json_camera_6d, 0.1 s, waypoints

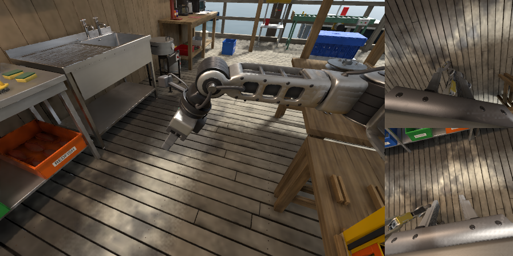R -58 28 454, -46 59 66, 27 -61 74, 48. L -446 168 229, 0 77 64, 73 -44 52, 32. Base. Head -13 40. Camera 1346, 0 -77 -64
{"right": {"position": [-0.058, 0.028, 0.454], "rotation": [-0.843, -0.524, -0.120, 0.274, -0.610, 0.744], "gripper": 0.048}, "left": {"position": [-0.446, 0.168, 0.229], "rotation": [-0.684, -0.470, 0.558, 0.730, -0.439, 0.524], "gripper": 0.032}, "base": [0.000, 0.000, 0.000], "head": [-0.229, 0.699]}

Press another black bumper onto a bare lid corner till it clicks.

{"right": {"position": [-0.058, 0.028, 0.454], "rotation": [-0.843, -0.524, -0.120, 0.274, -0.610, 0.743], "gripper": 0.048}, "left": {"position": [-0.446, 0.168, 0.229], "rotation": [-0.684, -0.470, 0.558, 0.730, -0.439, 0.524], "gripper": 0.032}, "base": [-0.025, 0.001, -0.068], "head": [-0.227, 0.699]}
